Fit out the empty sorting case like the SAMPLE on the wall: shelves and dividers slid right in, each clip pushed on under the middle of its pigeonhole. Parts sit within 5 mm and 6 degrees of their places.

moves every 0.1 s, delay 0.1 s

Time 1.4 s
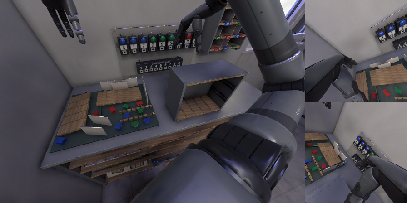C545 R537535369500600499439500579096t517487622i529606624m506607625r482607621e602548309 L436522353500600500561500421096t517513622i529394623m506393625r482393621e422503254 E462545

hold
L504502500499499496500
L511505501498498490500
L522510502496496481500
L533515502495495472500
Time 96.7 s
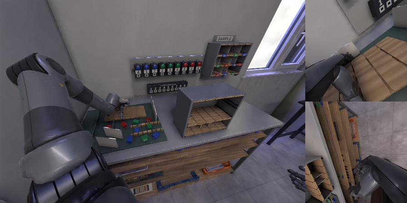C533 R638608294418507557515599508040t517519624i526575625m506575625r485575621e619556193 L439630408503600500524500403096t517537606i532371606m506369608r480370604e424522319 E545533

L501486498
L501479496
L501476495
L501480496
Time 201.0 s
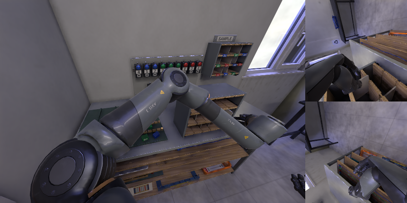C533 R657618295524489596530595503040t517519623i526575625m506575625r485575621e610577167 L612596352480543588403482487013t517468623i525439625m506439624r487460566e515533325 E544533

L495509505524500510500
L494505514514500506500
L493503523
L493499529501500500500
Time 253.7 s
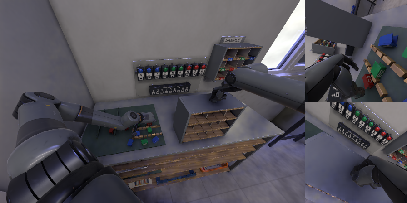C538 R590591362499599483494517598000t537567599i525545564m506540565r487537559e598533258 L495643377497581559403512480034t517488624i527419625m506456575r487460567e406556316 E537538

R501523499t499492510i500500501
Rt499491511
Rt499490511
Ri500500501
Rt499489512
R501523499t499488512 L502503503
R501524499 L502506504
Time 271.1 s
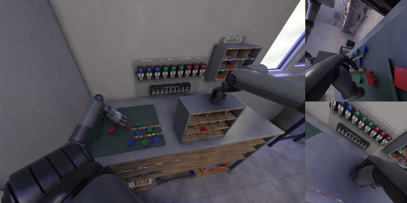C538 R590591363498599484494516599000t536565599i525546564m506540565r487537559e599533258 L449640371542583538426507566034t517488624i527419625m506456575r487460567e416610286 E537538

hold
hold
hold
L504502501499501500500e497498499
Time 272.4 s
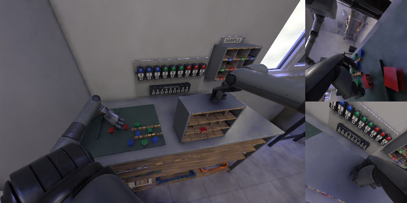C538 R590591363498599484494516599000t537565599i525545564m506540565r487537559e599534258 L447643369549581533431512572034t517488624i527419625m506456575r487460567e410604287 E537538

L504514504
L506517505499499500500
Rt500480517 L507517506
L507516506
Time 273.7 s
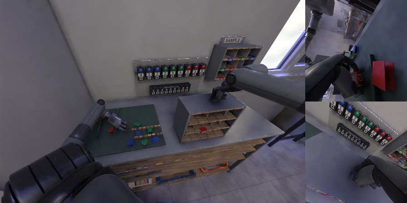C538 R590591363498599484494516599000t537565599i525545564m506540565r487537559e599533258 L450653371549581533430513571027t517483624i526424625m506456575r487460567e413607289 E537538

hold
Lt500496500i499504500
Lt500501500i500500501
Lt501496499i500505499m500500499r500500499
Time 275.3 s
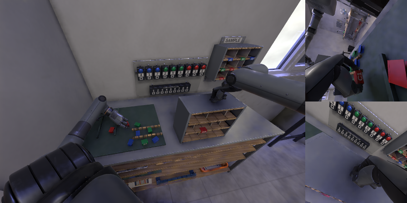C538 R590591363498599484495516599000t537565599i525545564m506540565r487537559e599534258 L456643373544584531432509573018t516478623i526431625m506456565r487459557e413604293 E537538

L558476512495504514500
Rt500480517 L561485499496499513500t502490498r500499499
L560493483498494510500t502489498i499509498
L557498471500490507500t503488498i499511498
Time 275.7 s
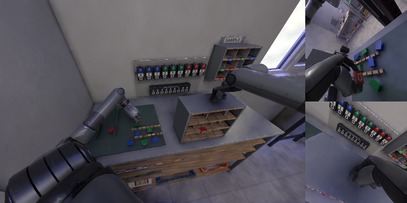C538 R590591363498599484494516599000t537565599i525545564m506540565r487537559e599533258 L477635372528592526432501573018t516477623i525432625m506455563r486458557e416602301 E537538

R502526496 L556501466500488506500t503487498i499512497
L554504462500487504500t503486497i499513496
L551506461501487503500t502486497
Ri500499500 L550507460501486503500
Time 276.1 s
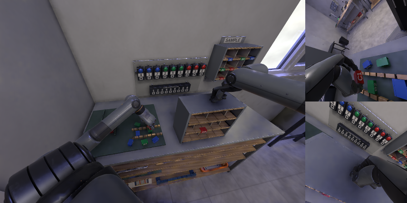C538 R590591363498599484494516598000t537565599i525545564m506540565r487537559e599533258 L500635356515594531420493559017t516477623i525432624m506455563r486457556e418607297 E537538

L550508460502485503500e515516489
L551509461503484502500e521519489
L553509463503483500500e527521489
L555511467504482499500e534522488
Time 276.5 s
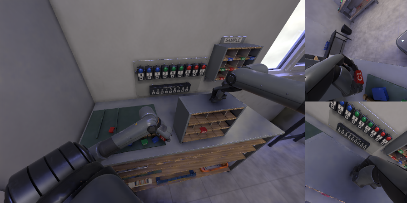C538 R590591363498599484494516598000t537565599i525544564m506540565r487537559e599533258 L521638338503593536409488539017t515477623i525432624m506455563r486457556e424614292 E537538

L556513472506481498500e540523485
L558516480509478495500e544522479
L561519488512476492500
L561522498514475489500
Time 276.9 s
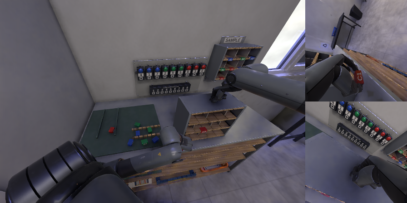C538 R590591363498599484494516598000t537565599i525544564m506540565r487537559e599533258 L545643326495589546401491507017t515477623i525432624m506455563r486457556e442623286 E537538

L558523507516476488500e541506490
Rt500481517 L545520518514481489500e529498515
R501526497 L528515528510488492500e519496521
L511511528505493496500e509497513
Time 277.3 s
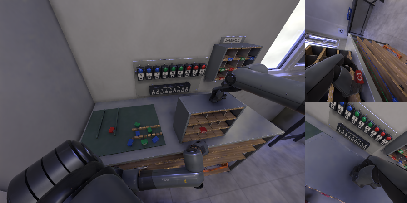C538 R589591363498599484494516598000t537565599i525544564m506540565r487537559e598533258 L567650330492579561404509475017t515477623i525432624m506455563r486457556e460627283 E537538

L502507521
L499504513
hold
hold
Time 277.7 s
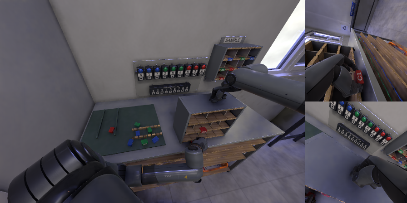C538 R590591363498599484494516599000t537565599i525544564m506540565r487537559e599533258 L568651336491577563405513471017t515477623i525432624m506455563r486457556e463626286 E537538

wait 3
Lt504486497i499512497
L501503503
hold
hold
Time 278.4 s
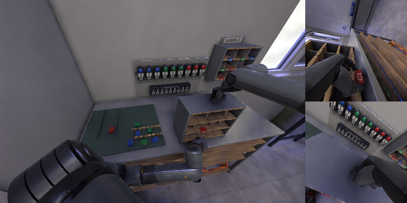C538 R590591363498599484494516599000t537565599i525544564m506540565r487537559e599533258 L568651336491577563405512471017t516477623i525432624m506455563r486457556e462626286 E537538

hold
L501503505
L501504507500499501500
Rt501480517 L500504509
L500503510500499501500
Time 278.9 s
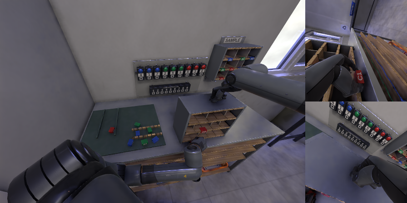C538 R590591363498599484494516599000t537565599i525544564m506540565r487537559e599533258 L567652337490577563405512471017t517477623i525432624m506455563r486457556e462626287 E537538

L500503511
L501503511
L500503510
L500503510
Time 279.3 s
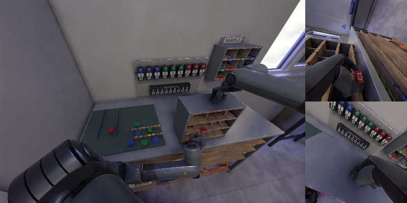C538 R590591363498599484494516599000t537565599i525544564m506540565r487537559e599533258 L567652341490577563405512470015t518475623i525432624m506455563r486457556e462625288 E537538

L500503508t500488497
Rt500480517
hold
hold
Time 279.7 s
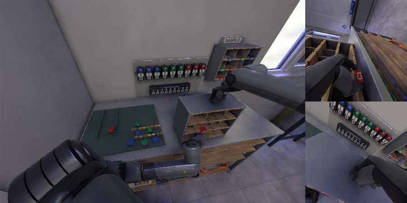C538 R589591363498599484494516599000t537565599i525544564m506540565r487537559e598534258 L567652341490577563405512470014t518475623i525433624m506455563r486457556e462625289 E537538

L502502503
hold
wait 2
L502502503
Ri500500499
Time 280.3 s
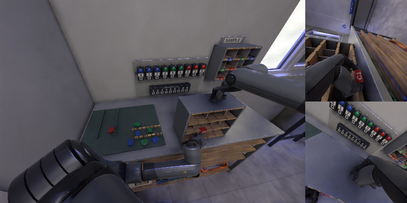C538 R590591363498599484494516599000t537565599i525545564m506540565r487537559e599533258 L567652341489577563405512470014t517475623i525433624m506455563r486457556e463625288 E537538

hold
Rt500479517i500499500
Lt500492498i500508498
Lt500498500i500502500
Ri500500499 Lt500501500i500499500
Lt500501500i500499500
Lt500501500i500498500
Ri500499501 Lt500502500i500497500
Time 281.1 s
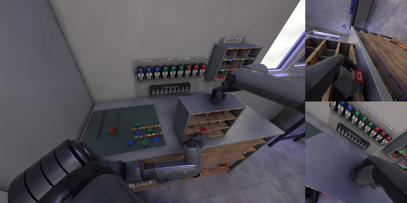C538 R590591363498599484494516599000t537565599i525545564m506540565r487537559e599533258 L567652341489577563405512470017t517477623i526431624m506455563r486457556e463625288 E537538

Lt500507500i501493500m500501502r500501502
Lt499511500i501489500m500501506r500501505
Rt500480516i500500499 Lm500502507r500502507
Ri500500499 Lt500505501i501493501m500501507r500502506
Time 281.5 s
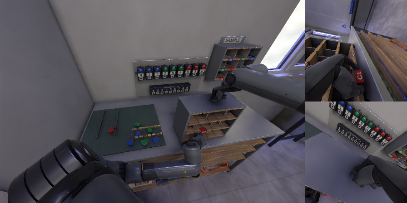C538 R590591363498599484494516599000t537565599i525544564m506540565r487537559e599533258 L567652341489577563405512470028t517485623i526423624m506456567r487459560e463625288 E537538

Li500495501m500500506r500501505
hold
Lt500499500r500500502
L501504502
L501504500i500499500r500500501
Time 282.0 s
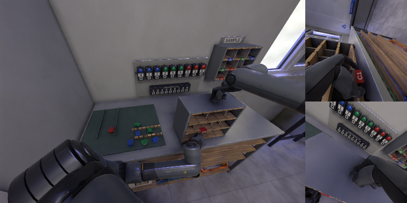C538 R590591363498599484494516598000t537565599i525545564m506540565r487537559e599533258 L567652341490577563405512470034t517488624i527419625m506456574r487460566e463625288 E537538

L503503494i500501500
L505502489500499500500i500502500
L505503489503498499500i500503500e502501496
L505503491506496498500e502500501
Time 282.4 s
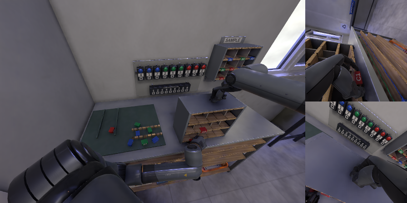C538 R590591363498599483494516598000t537564599i525545564m506540565r487537559e599533258 L567652338489577563406512470033t517487624i527418625m506456574r487460567e463626286 E537538

Rt501481517 L506503495509494498500e504499505
L506503498511493497500e507499503
L506502499509495497500e506498503
L504502500506497498500e504498505
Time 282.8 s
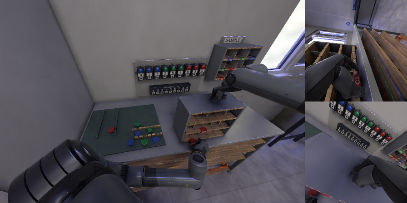C538 R590591363498599483494516598000t537564599i525545564m506540565r487537559e599533258 L569652334486568572409520464032t517487624i527420625m506456574r487460567e464625287 E537538

L503502502
Rt500481517
hold
Lt500498500i500504500
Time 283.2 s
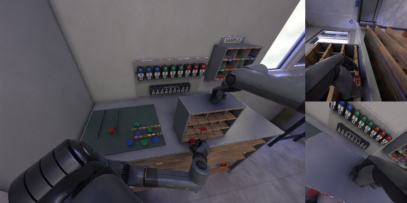C538 R590591363498599484494516598000t537565599i525545564m506540565r487537559e599533258 L569652334486564575410524463032t517487624i527420625m506456574r487460567e466625288 E537538

Lt500496500i500505500
Lt500496500i500505500
Lt500496500i500506500
Lt500496500i500506500
